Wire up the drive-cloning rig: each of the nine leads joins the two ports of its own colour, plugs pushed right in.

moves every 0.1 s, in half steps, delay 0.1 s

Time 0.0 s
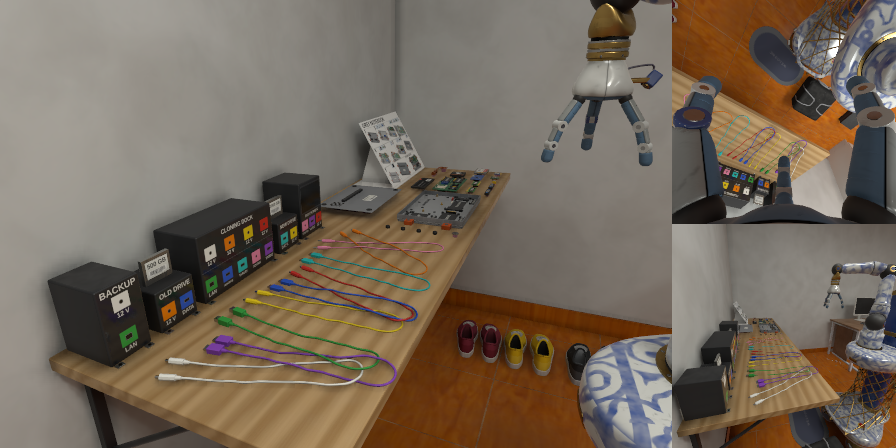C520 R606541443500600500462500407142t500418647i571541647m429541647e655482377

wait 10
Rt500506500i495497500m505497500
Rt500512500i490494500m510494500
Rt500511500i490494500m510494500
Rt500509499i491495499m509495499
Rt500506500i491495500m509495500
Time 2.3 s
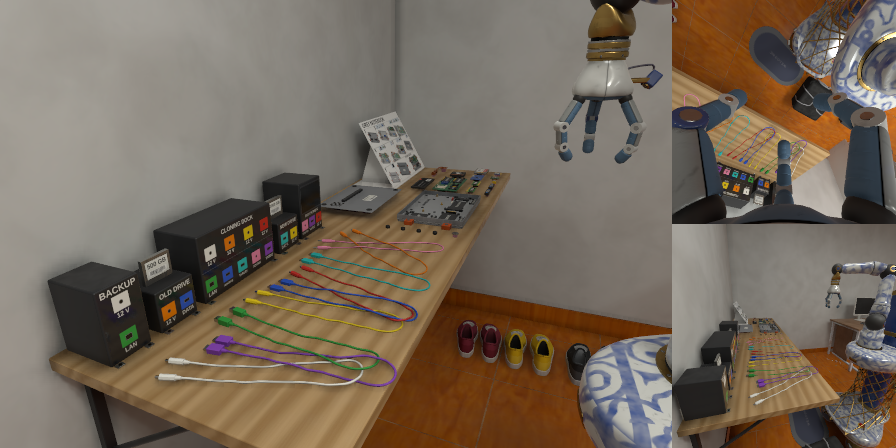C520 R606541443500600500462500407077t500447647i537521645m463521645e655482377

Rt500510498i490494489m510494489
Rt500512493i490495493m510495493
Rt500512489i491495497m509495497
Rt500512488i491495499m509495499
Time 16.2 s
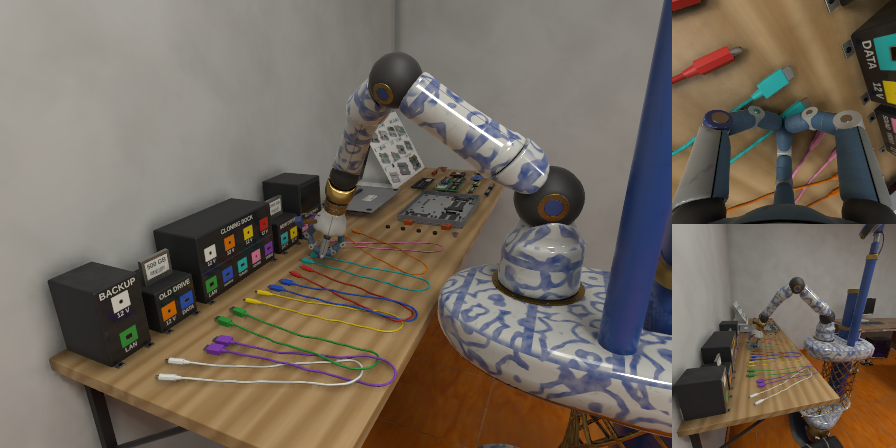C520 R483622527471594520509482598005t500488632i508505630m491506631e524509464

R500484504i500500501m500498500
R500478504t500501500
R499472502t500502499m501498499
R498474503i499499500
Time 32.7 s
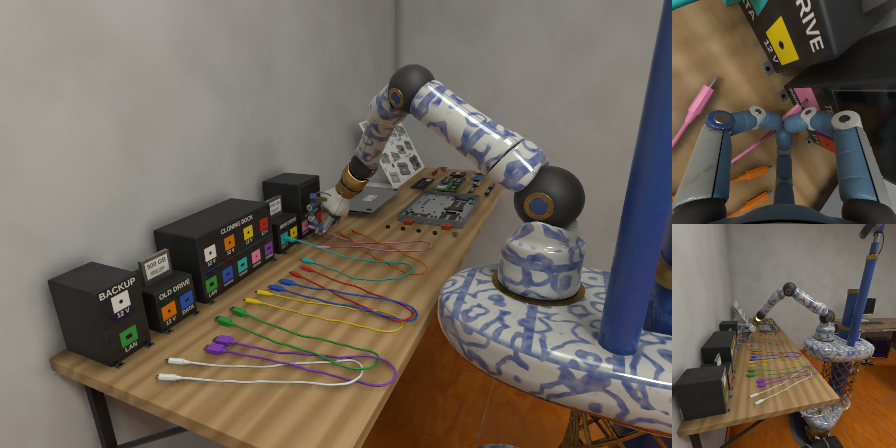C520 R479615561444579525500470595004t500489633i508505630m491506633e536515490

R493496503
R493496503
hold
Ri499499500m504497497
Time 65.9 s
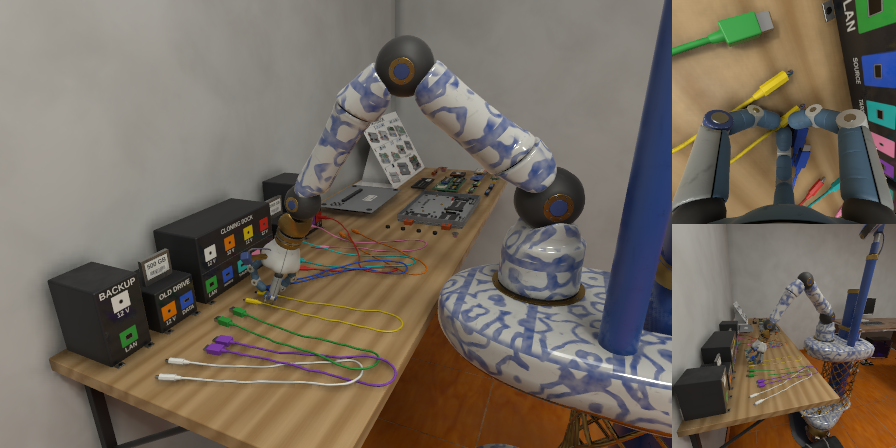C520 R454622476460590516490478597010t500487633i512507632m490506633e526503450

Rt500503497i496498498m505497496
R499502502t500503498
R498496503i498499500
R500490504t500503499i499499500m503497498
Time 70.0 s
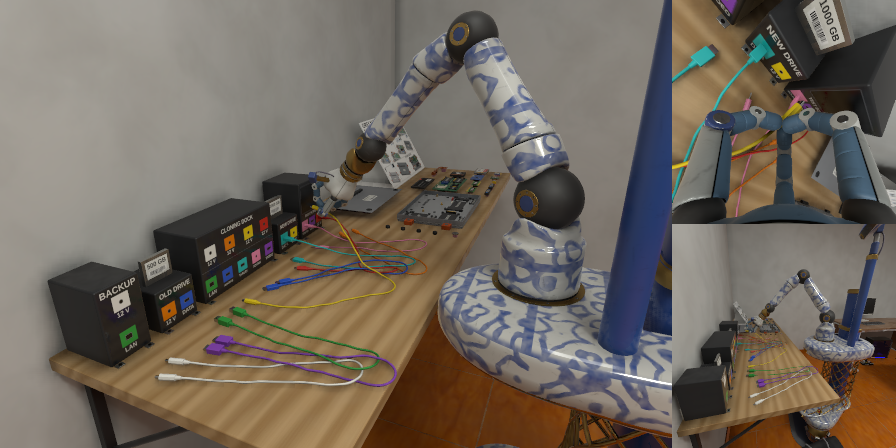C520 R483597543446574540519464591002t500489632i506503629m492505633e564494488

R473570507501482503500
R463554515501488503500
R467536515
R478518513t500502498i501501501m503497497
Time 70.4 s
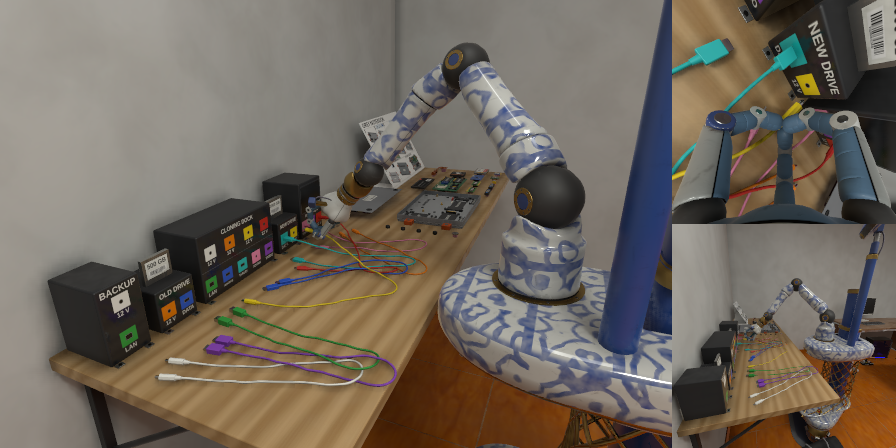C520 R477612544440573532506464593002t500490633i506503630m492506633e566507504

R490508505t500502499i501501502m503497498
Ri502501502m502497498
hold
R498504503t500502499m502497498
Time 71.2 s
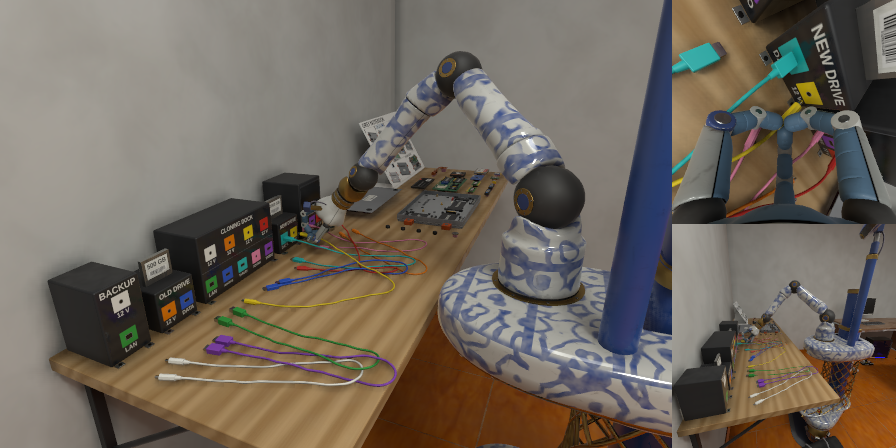C520 R475614545439573532506464593004t500489633i508505631m492506633e563510505

R498502503497500501500
R490500505495500504500
R485498509495500509500
R487502511
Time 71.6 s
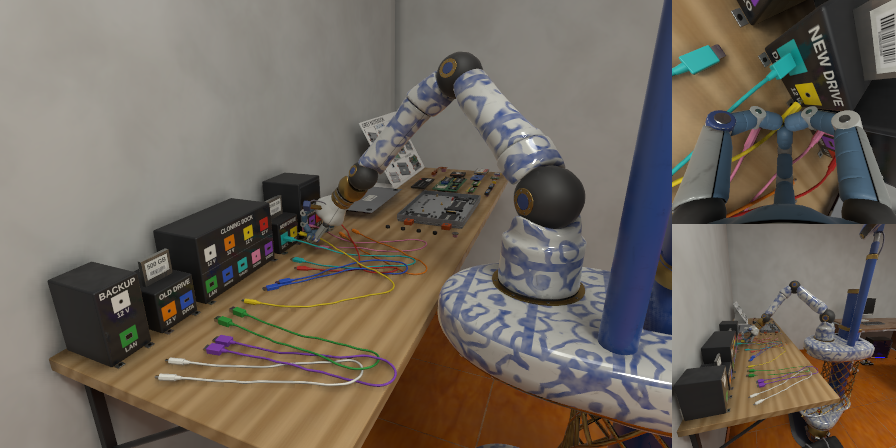C520 R474613545438573531506466594004t500489633i509505632m492506634e564511506

R490506508
R493508507
R495508509
R495510509
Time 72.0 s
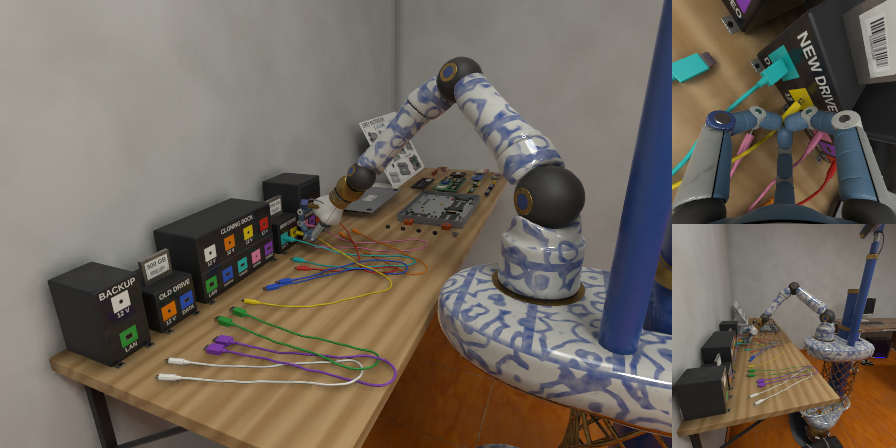C520 R472614546437571530507467594004t500489633i509505632m492506634e565513507

R495508509
hold
R495500504
R495496501
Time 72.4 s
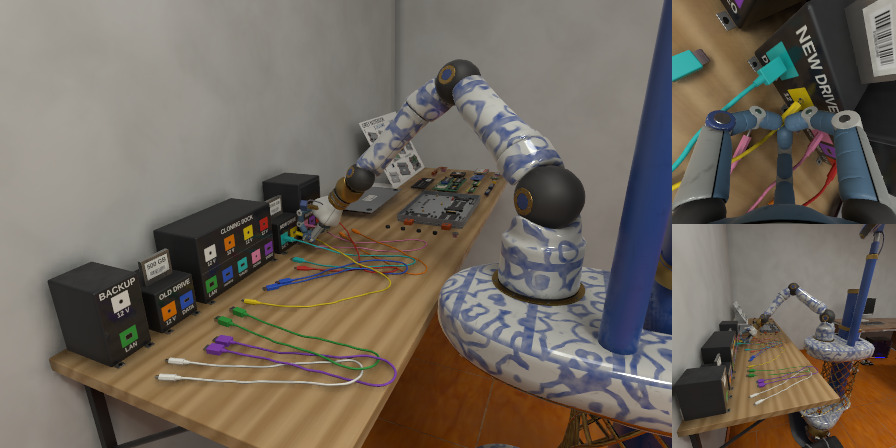C520 R471614547437571530507467594004t500489633i509505632m492506634e564514508

R495496501
R495500501
hold
hold
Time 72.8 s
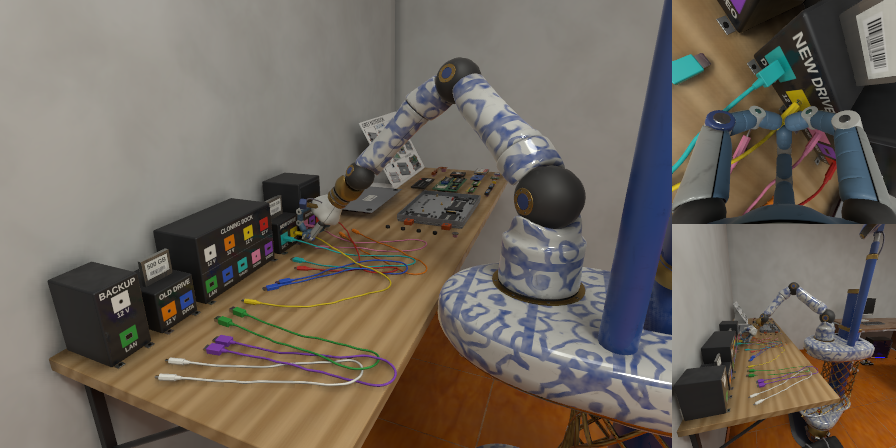C520 R471613547437571530507467594005t500489633i509505632m491505634e564513507

hold
hold
R492502505501500503500t500503499i499500500m504498498
R489502507503502507500t500506497i495497497m508496494
R488504509505502508500t500509494i491495493m513493490
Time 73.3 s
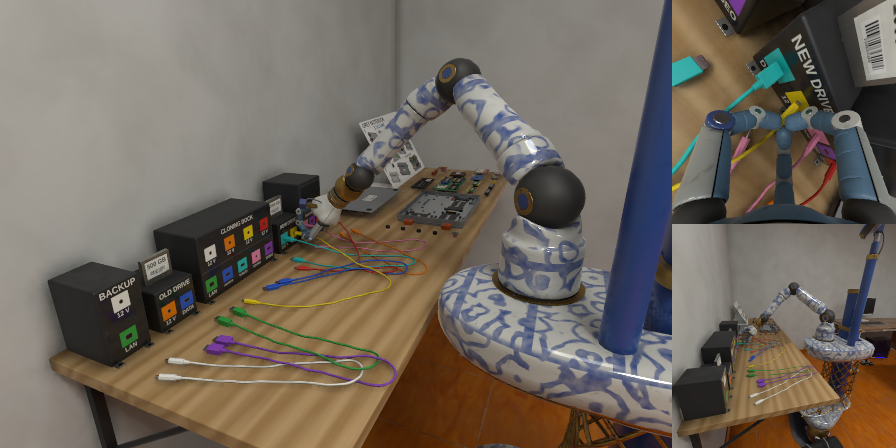C520 R470613547436570530508467594005t500489633i508505632m491505634e564513508

R488504509507502507500t500512492i489493491m516491487
R485504509506502506500m515491488
R485506509t500510493i493496494m513491489
R484506511502500504500t500511493m514490489
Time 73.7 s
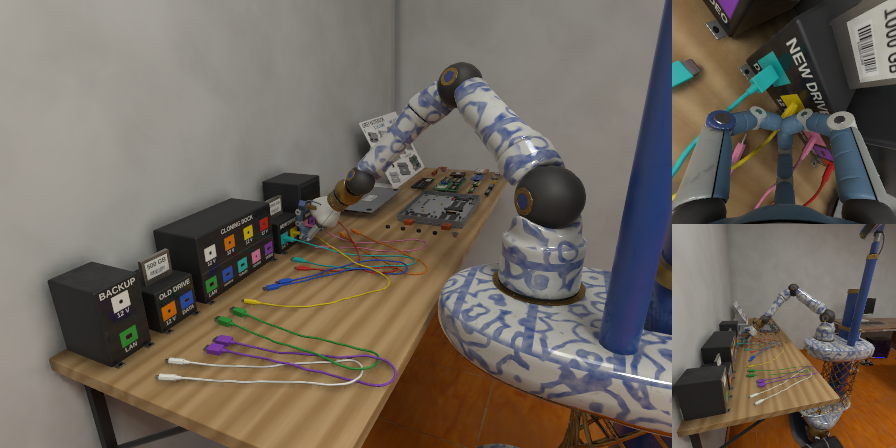C520 R469613547433566534511464593001t500490633i504502629m492506633e565516509

R481506512
R481504512t500510494i494497495m513491490
R481504512500500500500t500509495i496498497m511492492
hold
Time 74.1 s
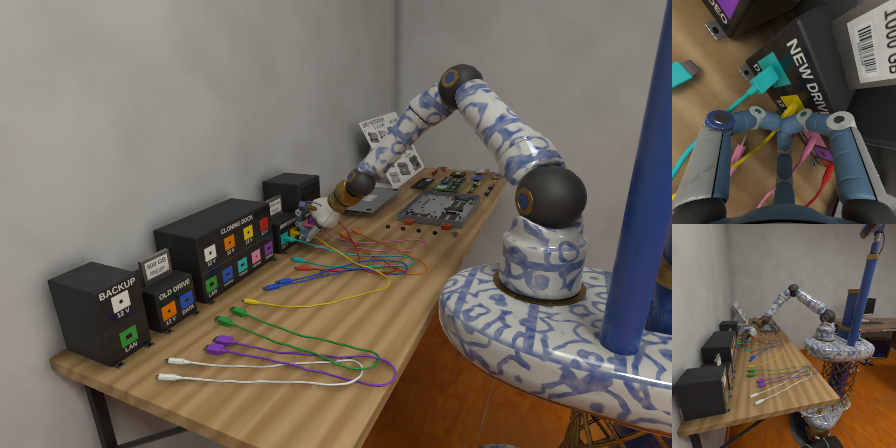C520 R469613547433566534511463592001t500489632i504502629m492506632e566517510

Rt500510495i495498496m512492492
Rt500511494m513492491
Ri494497495
Ri493497494m514491489
hold
Rt500512493
R484506511t500508496i497499497m510494493
Rt500500499i505504501m501499498
R491506506t500494500i511507503m494503500
R498506503t500494501i511507504m493503501
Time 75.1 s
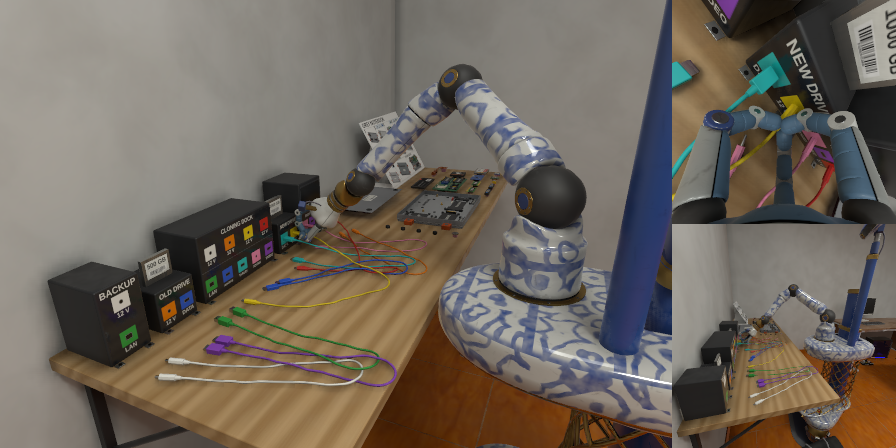C520 R468613548433566534511463592003t500488631i506503629m491505631e566517510

R502506501t500494501m493504502
R504502500t500497501m496502501
R504498500498500499500m499501501
R504494500498500496500
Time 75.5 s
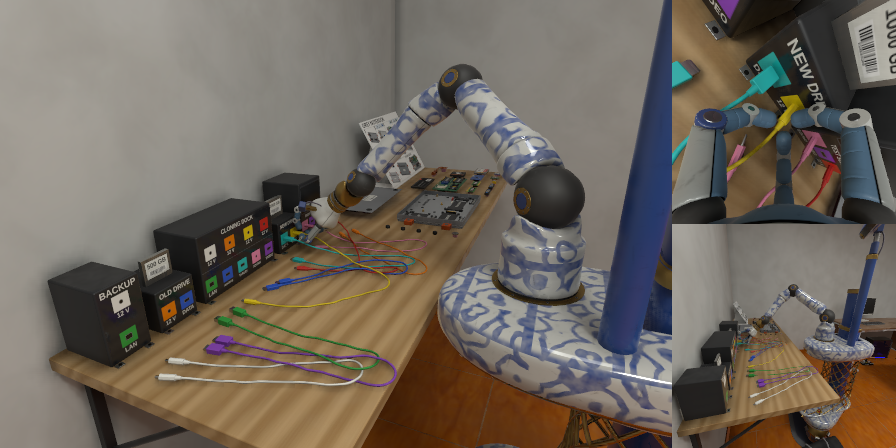C520 R469613547433566534511463592020t500482632i515509632m484509633e566516510

R511486497496500491500m501500500
R516480493494500487500
R519478493493500489500t500501500
R520480491495500490500
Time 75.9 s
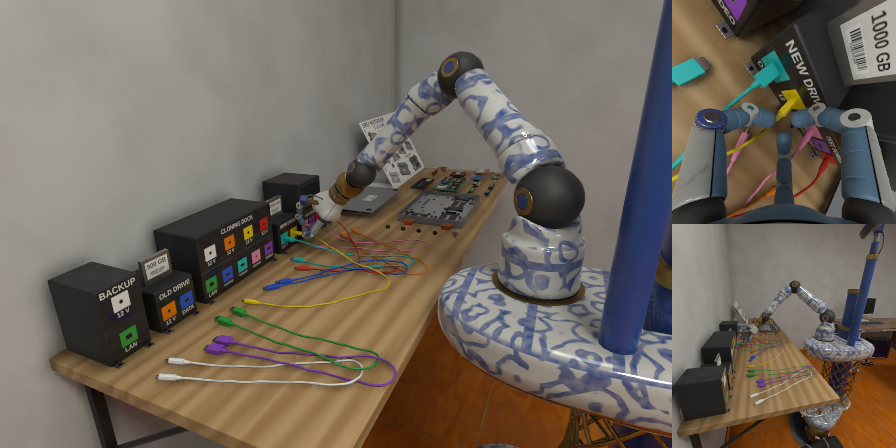C520 R472609546437571532508466593020t500481633i515509633m485509633e565510505

R525484490
R528482484498500496500i499500500
R526476473t500501500
R513466459
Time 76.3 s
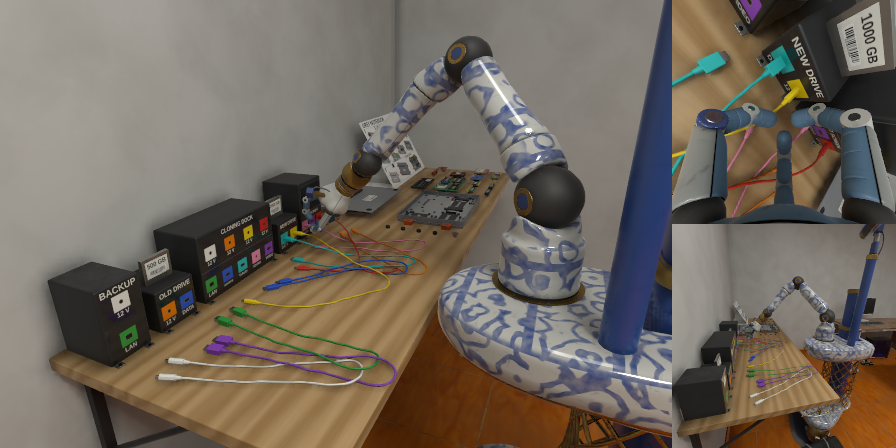C520 R478604542440574531507467594019t500482633i515509633m485509633e567503500

R496458446498498496500
R481454435497498493500
R471460424495498492500
R468470415495498492500
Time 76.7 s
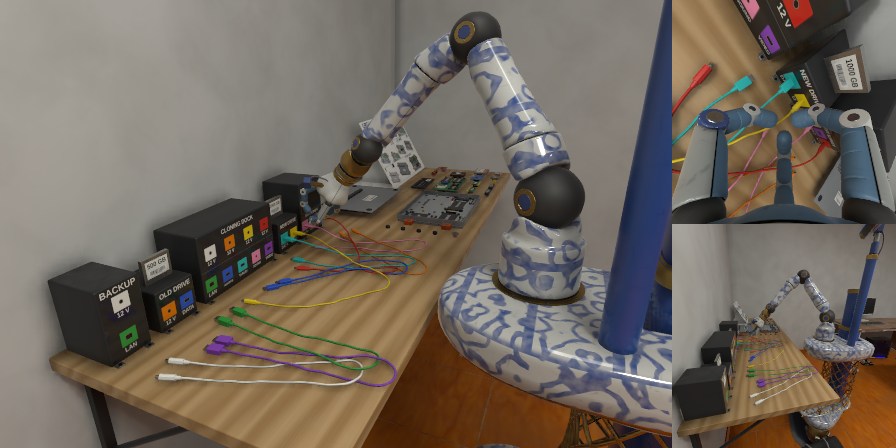C520 R477594528442576529505468595018t500483633i515509632m485509633e566493488

R468486410497498493500
R467496407497498493500
R467502407498498492500
R467504407496498491500
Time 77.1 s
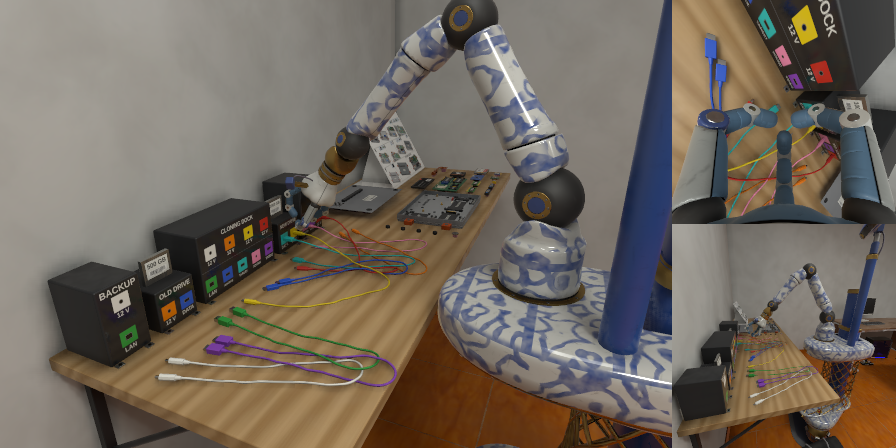C520 R470591508445580526502470595018t500483633i515509632m485509633e557486469

R467504407497498493500
R467506407497496493500
R467508407497496493500
R467512407497498493500
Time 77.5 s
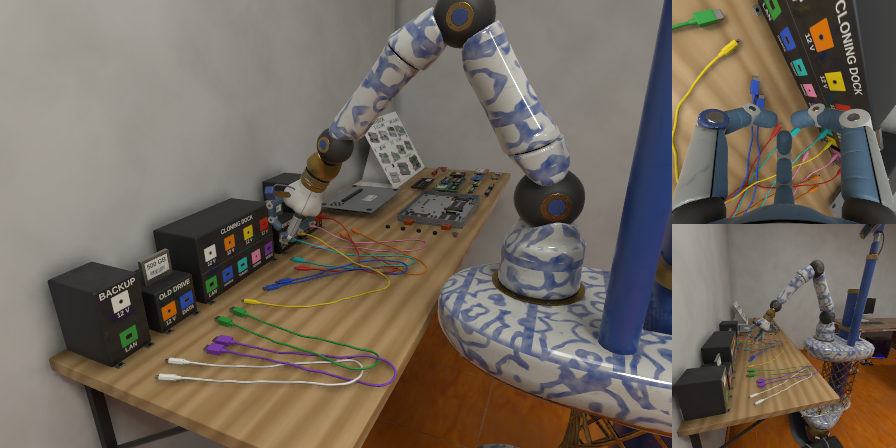C520 R463591486449583523499472596018t500483633i515509632m485509633e550485450

R467526407497498493500
R469540413497496493500
R471558424497496493500
R473568432497496493500
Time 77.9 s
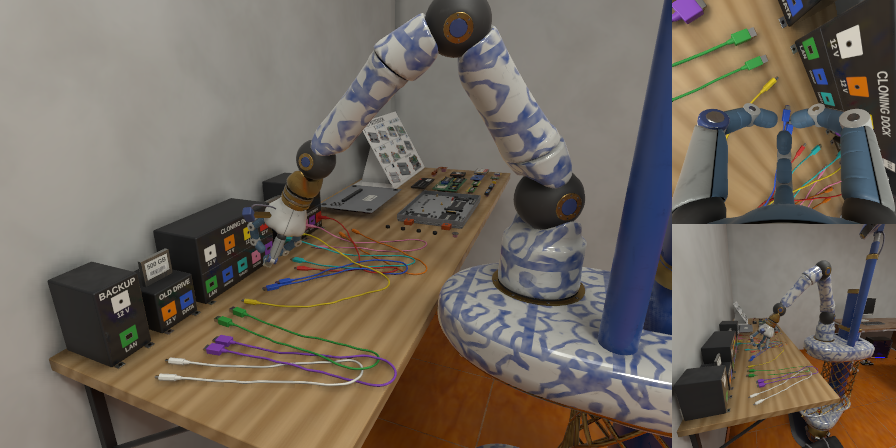C520 R457597466453586521496475597018t500483633i515509632m485509633e543488435

R478564444
R485554456498498496500
R492540471
R495526485
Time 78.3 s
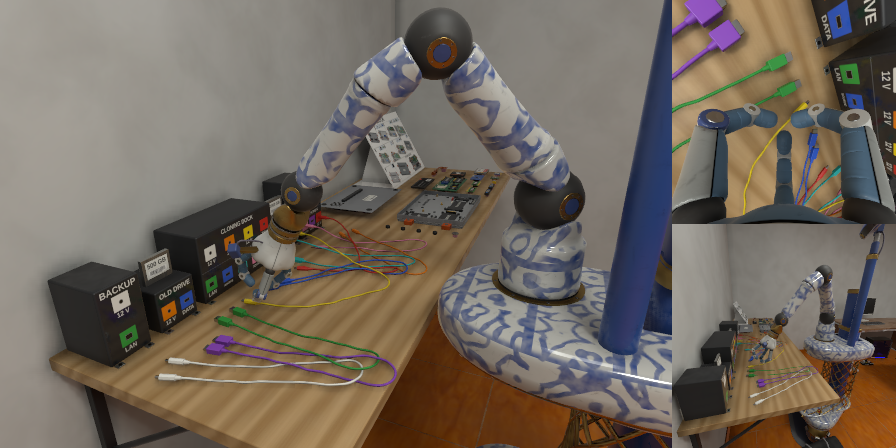C520 R453609454456588519494476597018t500483633i515509632m485509633e535496428

R496512495
hold
R500504504
hold
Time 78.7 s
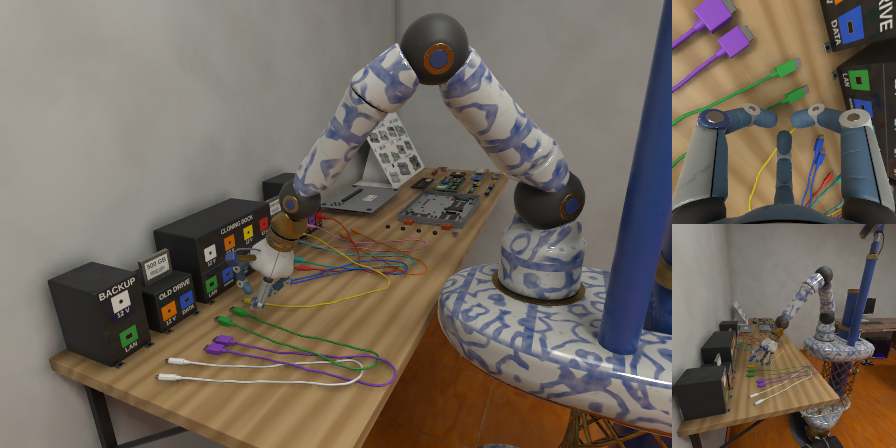C520 R452611452455588519493476597018t500483633i515509632m485509633e533497426

hold
hold
R490514508500506500500
R482526510500514500500
R475534510500520500500
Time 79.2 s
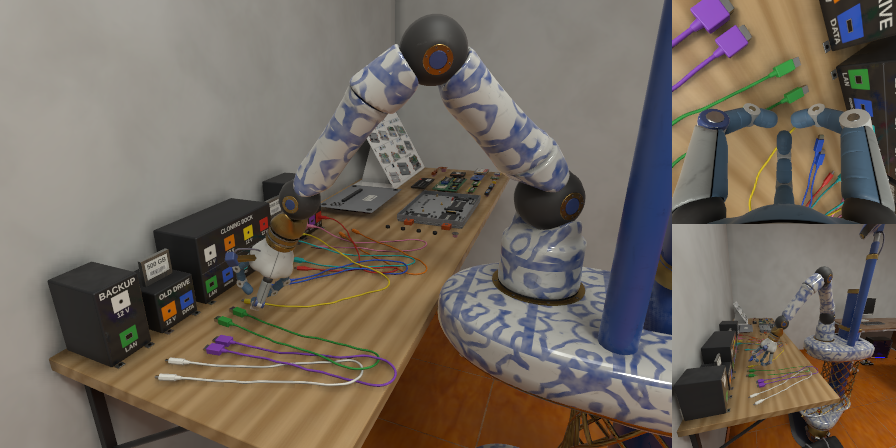C520 R452612452456588519495476597018t500483633i515509632m485509633e532498426

R474534512500522500500
R479530511500518500500
R486522508500510500500
R494512506502504501500
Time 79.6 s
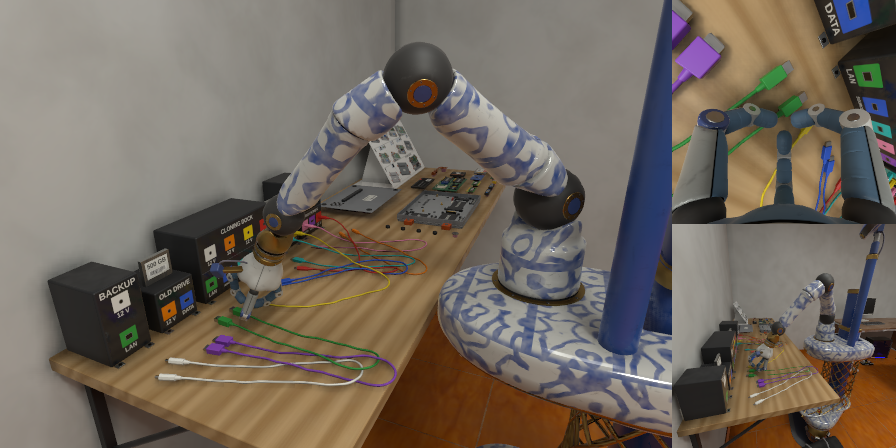C520 R447619454459588526510476597018t500483633i515509632m485509633e526507418

hold
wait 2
R499504502
hold
hold
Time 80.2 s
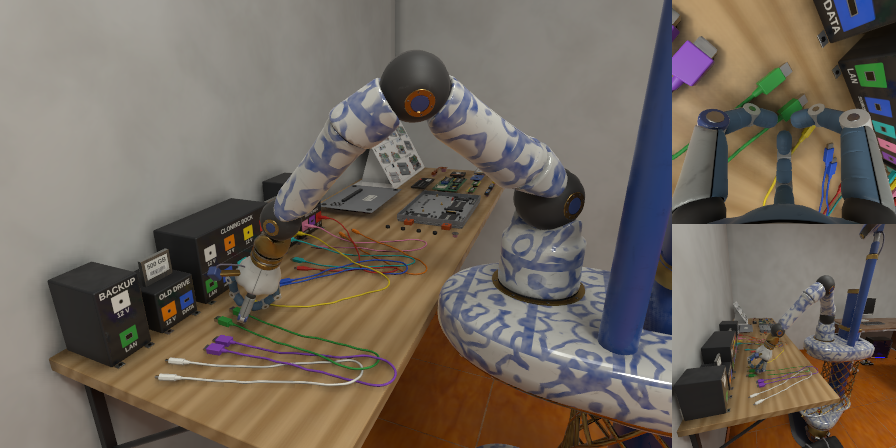C520 R446620455459587527512475596018t500483633i515509632m485509633e525509417

hold
R497510505498502499500
R494516506
R494516506
R497514505
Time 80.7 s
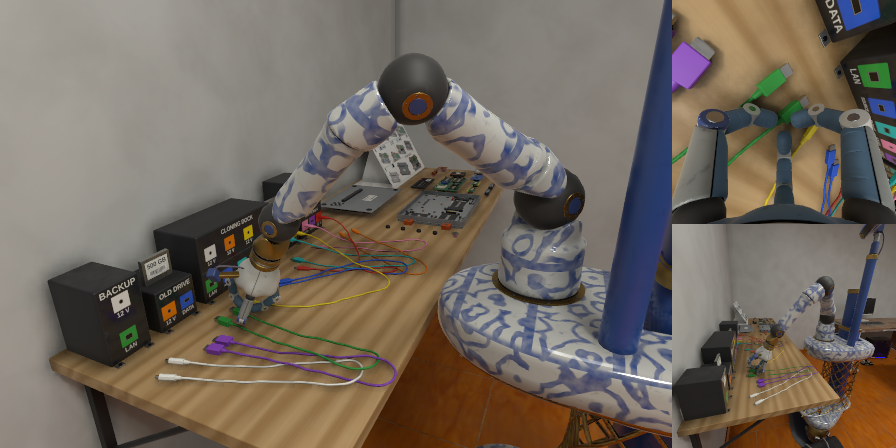C520 R445621455460588527512476596018t500483633i515509632m485509633e524510417

R500512504
hold
hold
Rt500503500i498499501m503498500
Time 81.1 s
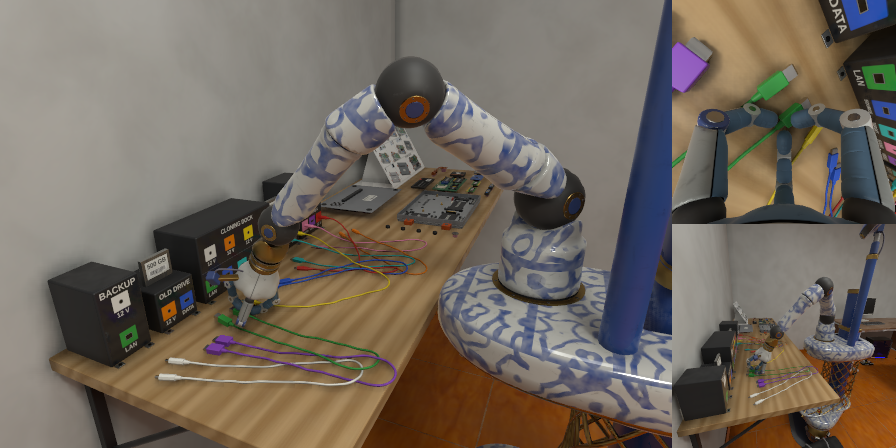C520 R445622455460587527512476596018t500483633i515509632m485509633e523511417

Rt500505500i496498501m504497500
Rm504497500
Rt500504500i496497500m504497500
Rt500499500i495497500
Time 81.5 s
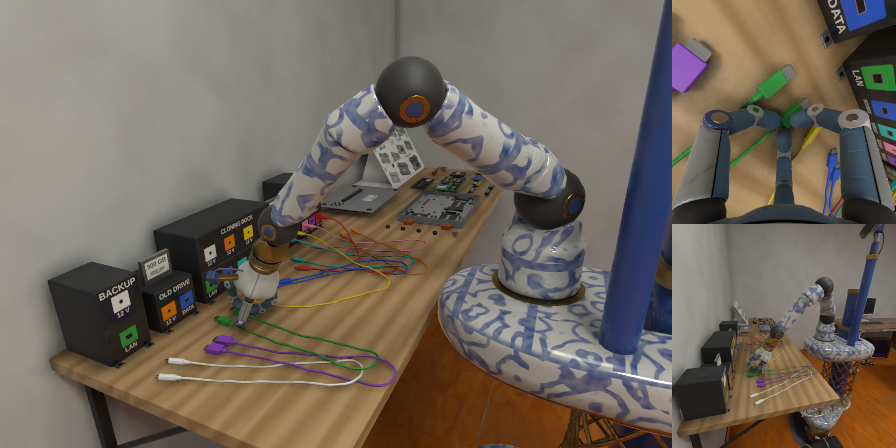C520 R445622455460587527512476596012t500487633i514508633m488507633e523511417

Rt500501499i499499499m501500499
Rt500503498i496497497m504498497
Rt500504497i494496495m506497495
Ri494496497m505497496
R500504504i496498499
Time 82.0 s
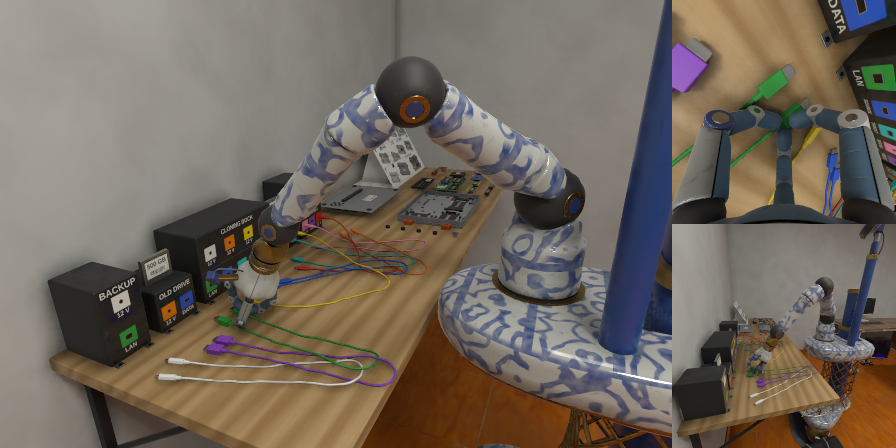C520 R445622455460587527512476596009t500488632i512507631m490506633e523511417

R500496504t500504498i498499501m505496496
R500490504
R500484504t500503499i501501502m503497498
R501478503
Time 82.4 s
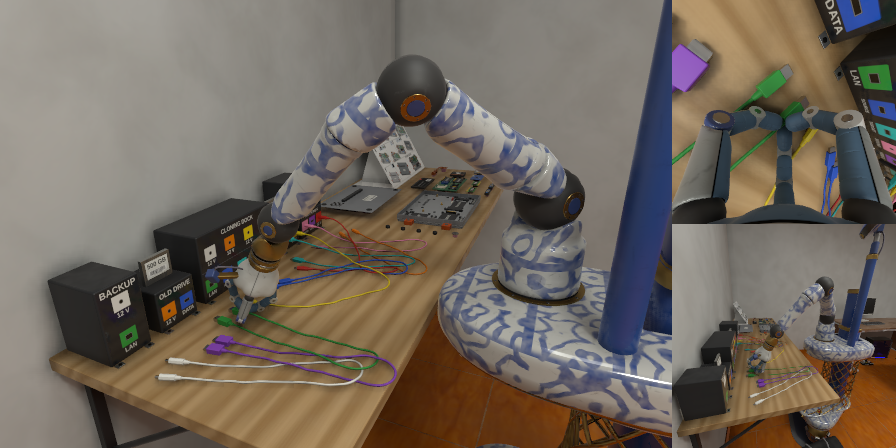C520 R445621455460588527512476596006t500489632i510505631m491506632e524510417

R499472502i498499499
R498472503i499499499m502498499
R500480504t500502499
R500490504
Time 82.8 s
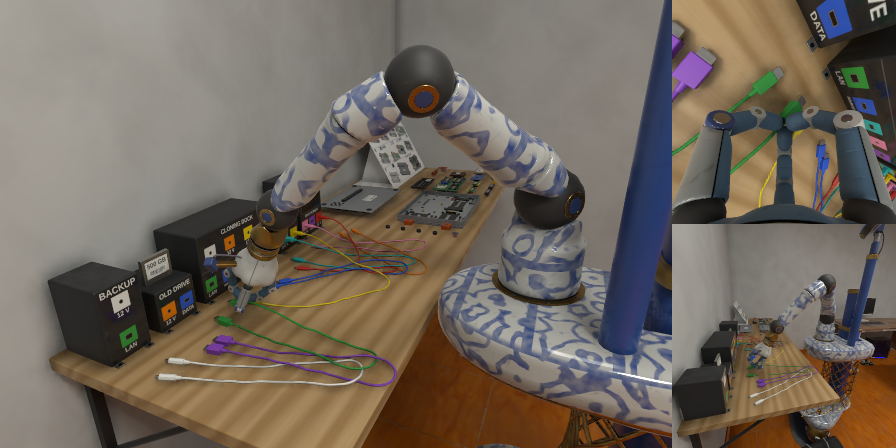C520 R445615455460588527512476596005t500489632i509505631m491506632e527507416

Ri499499500m503497498
hold
Rt500503499
Rt500503498i498500499
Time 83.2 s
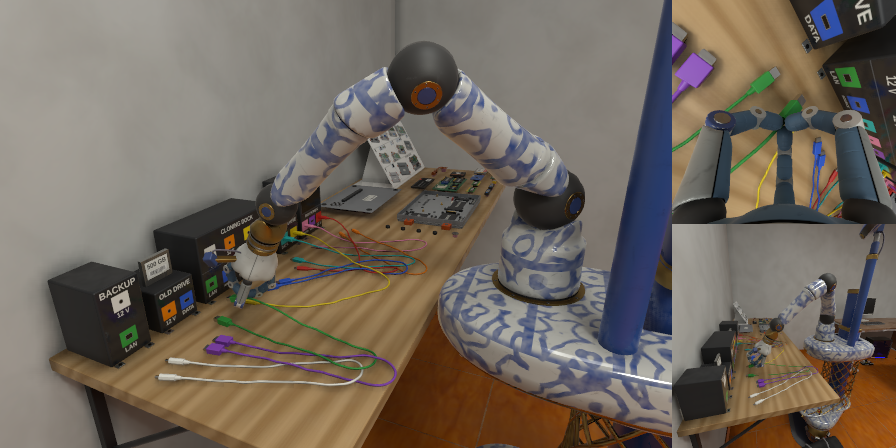C520 R445613455460588527512476596005t500489632i509505631m491506632e527506416

hold
hold
Rt500502499i500500501
R500500504
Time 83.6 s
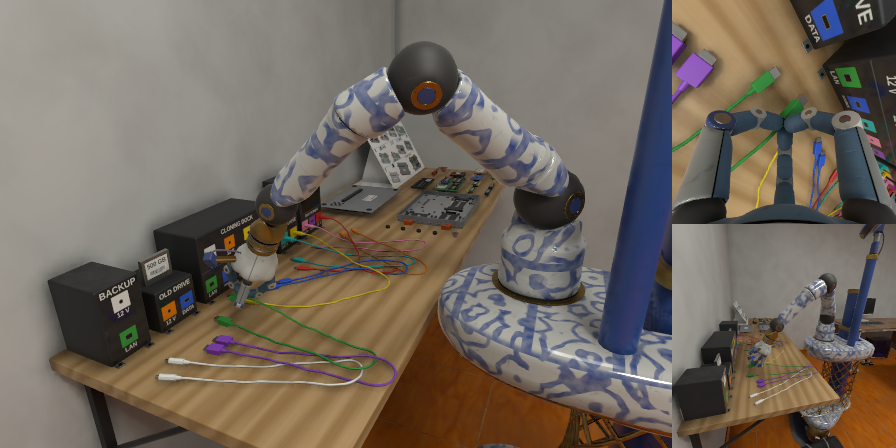C520 R445613455460588527512476596004t500490632i508505630m492506632e527506416

R500486504503498507500
R500470507508496514500
R500462519513494522500
R501468533517494527500
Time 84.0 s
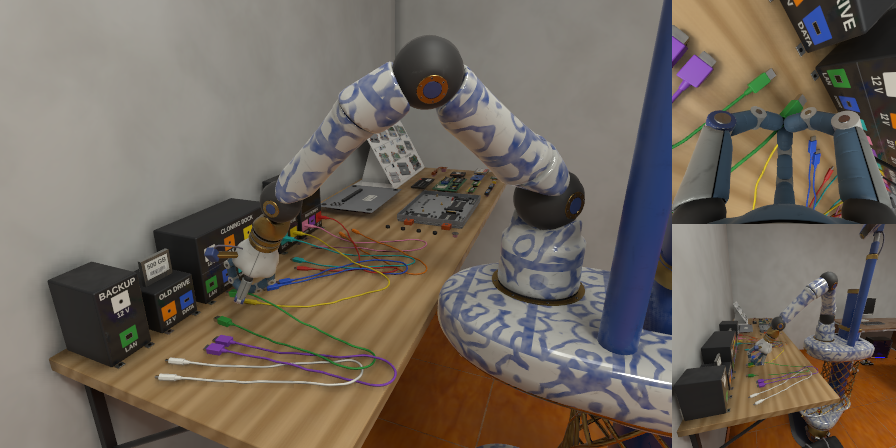C520 R445609456455585529512474596004t500490633i508505631m492506632e530504416

R500500535518494528500
R496536533518494528500
R485550533515496521500
R471546529508498514500
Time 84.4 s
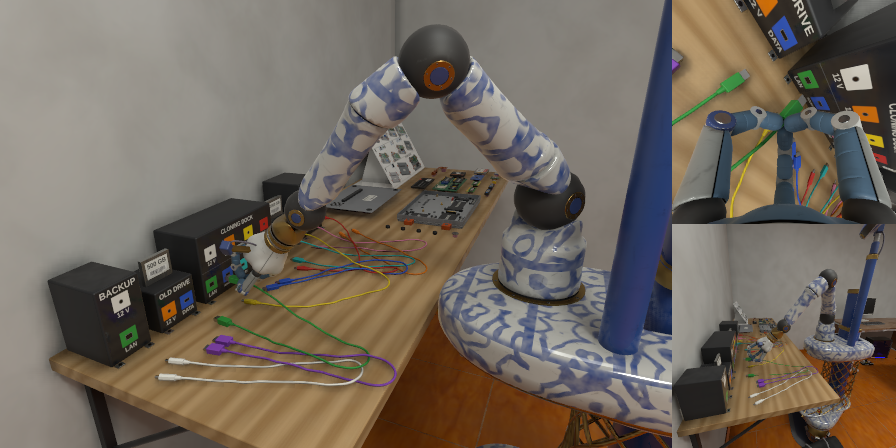C520 R444607462438569537514464592004t500490633i508505631m492506632e530502419

R470532522503498507500
R478520517m502497498
R489510510
hold
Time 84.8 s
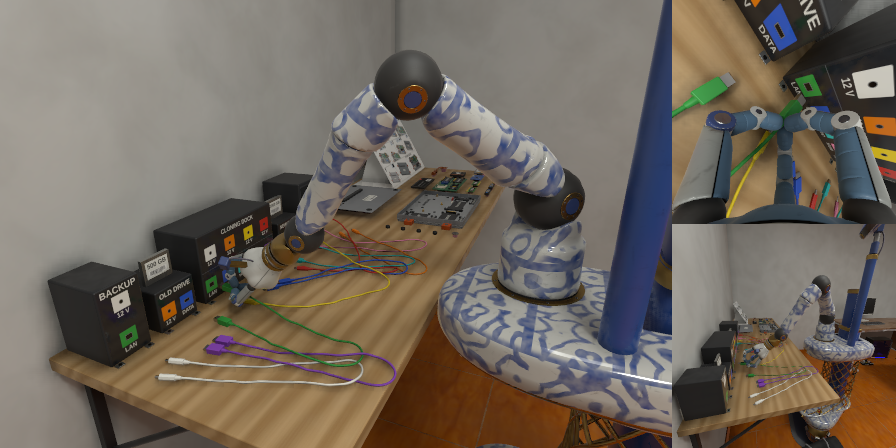C520 R438614467433563538515461591004t500490633i508505631m492506632e523509422

hold
hold
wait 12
R490502508
R482500510
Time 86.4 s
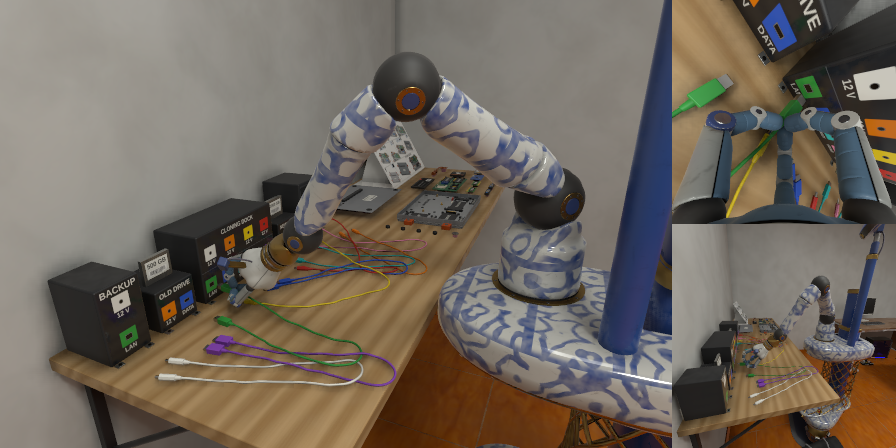C520 R438614467433563538515461591004t500490633i508505631m492506632e523509422

R482502510
R487502511
R490504508
R493506507
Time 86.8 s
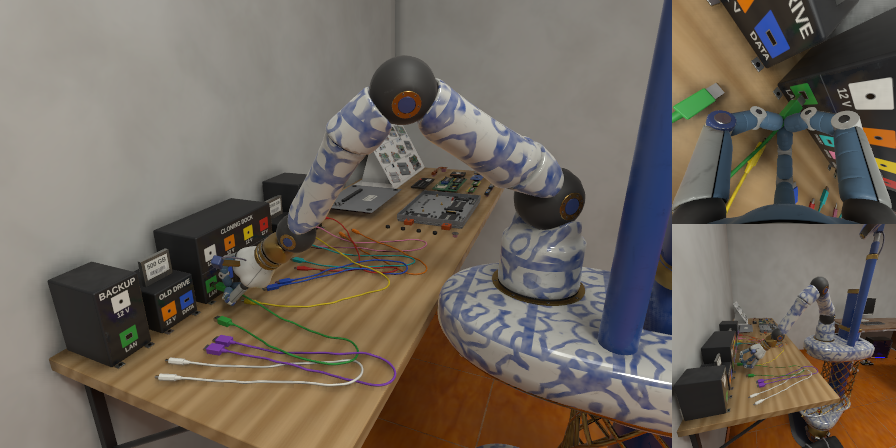C520 R435614468433563538515461591004t500490633i508505631m492506632e522511423

R495508509
R496508510
R496508510
R496506510
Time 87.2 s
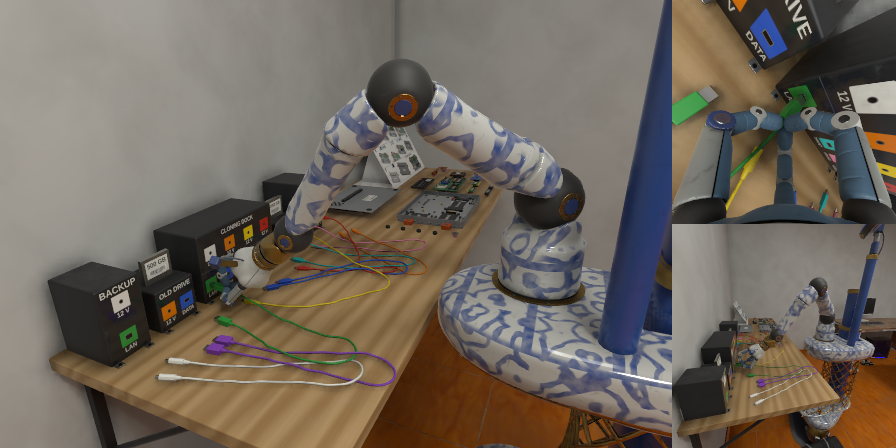C520 R434614469433564538515461591004t500490633i508505631m492506632e521512424

R495502509
R494498506
R492498505
R492498505m503497498
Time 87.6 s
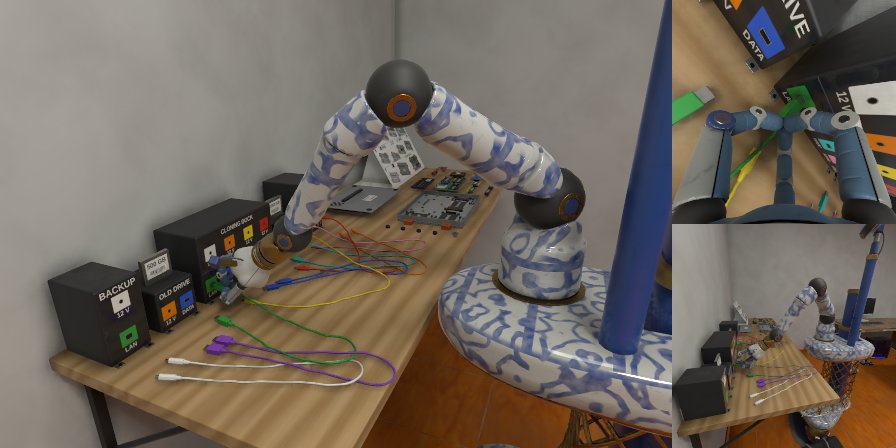C520 R433614470433564538515461591004t500490633i507505631m491506632e520512425

R494498506t500503499i500499500
Rt500503498
hold
hold
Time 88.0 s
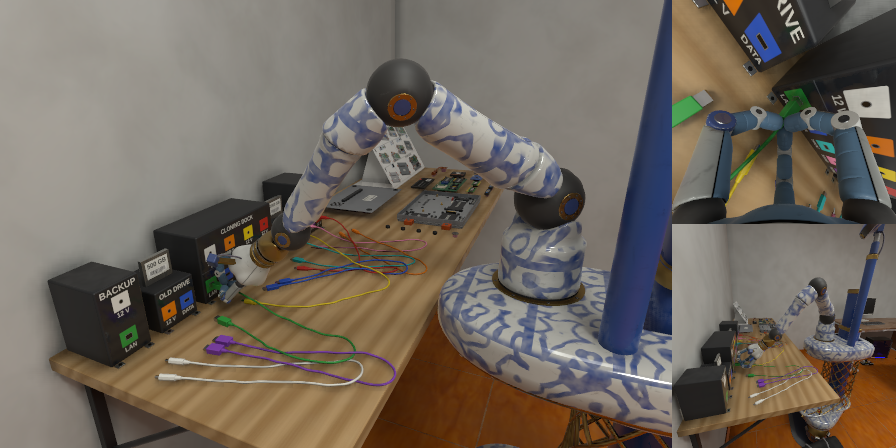C520 R432613470433564538515461591003t500490633i508504631m491506633e521512425

Rt500502499i500501500
Ri501501500
Rm502497498
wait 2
Rt500503499m503497498
hold
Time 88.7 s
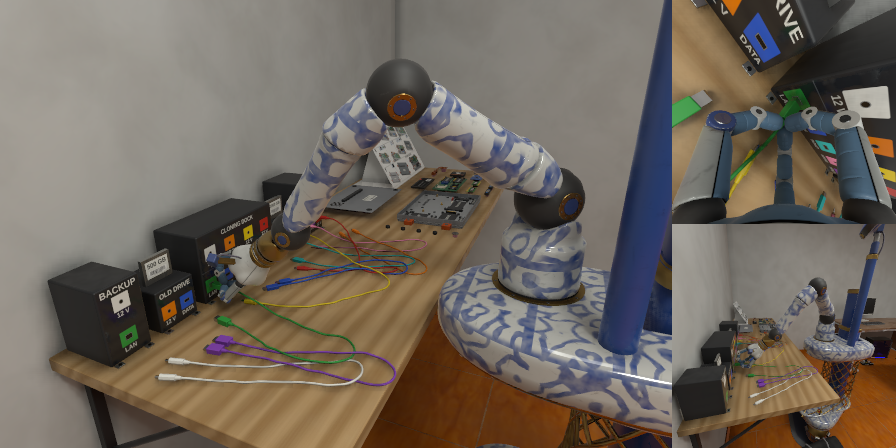C520 R432613470433563538515461591004t500490633i508505631m491506633e521512425

hold
R497504505500498500500i499499500
R493504507
R489504510499498502500t500502499i500500501
R488504509499496502500i501501501m502498499
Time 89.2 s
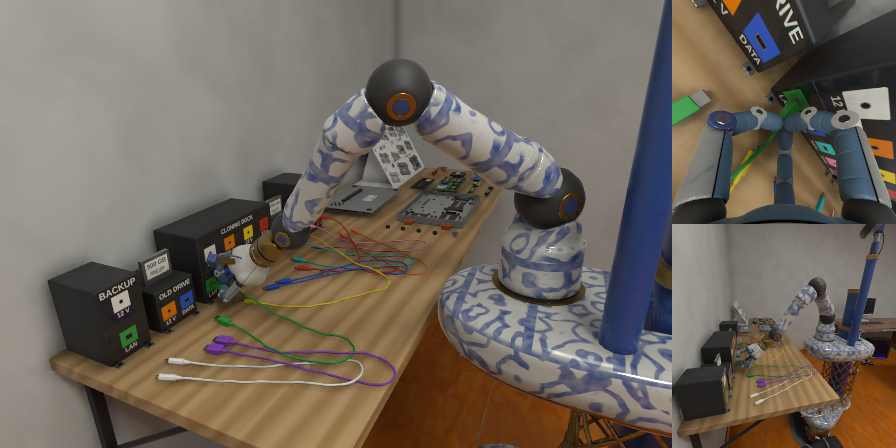C520 R432613470432563538514461591003t500490633i508504631m491506633e520512426

R487504511t500501499
R485504512500496500500
R485506509
R484506511497498501500t500503499i500500501m503497498
